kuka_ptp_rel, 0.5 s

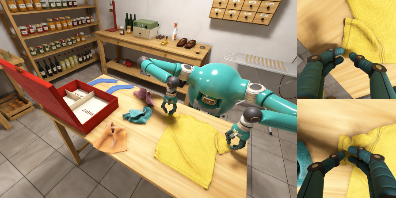R joints 118 86 -72 130 106 -88 -31, 400 -210 53, -1 2 -100, -23 97 2, 6, tips 0 -12 145, 12 11 146, -12 11 146. L joints 111 77 -64 123 -79 95 -51, 436 195 48, 0 1 -100, -54 -84 -1, 10, tips 0 14 145, 12 -13 146, -12 -13 147. Torso joints 333. Base. Camera 1075 -7 714, -68 -37 -63, -51 86 5

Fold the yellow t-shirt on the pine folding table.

R: PTP_REL {A1 -1.09, A2 0.91, A3 -0.51, A4 1.79, A5 -1.44, A6 1.29, A7 5.49}
R: GRIP(6.0)
L: PTP_REL {A1 -1.08, A2 0.26, A3 -0.31, A4 0.40, A5 -1.00, A6 -0.82, A7 -0.22}
L: GRIP(9.9)
